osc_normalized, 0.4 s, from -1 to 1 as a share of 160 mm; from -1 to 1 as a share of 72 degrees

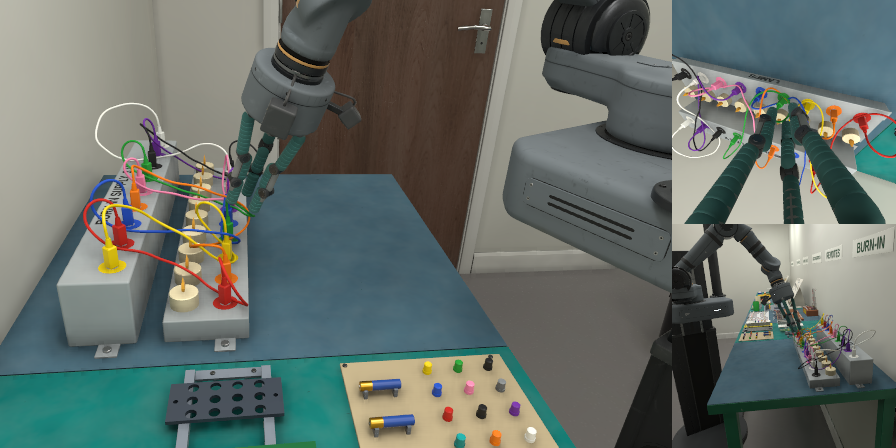R 409 376 113, 37 16 -91, -84 -37 -41, 22. Base. Camera -219 686 415, 72 -54 -44, -57 -82 6

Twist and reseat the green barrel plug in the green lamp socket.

[0.027, 0.011, -0.082, 0.000, 0.000, 0.000, 0.66, 0.000, 0.000, 0.000]
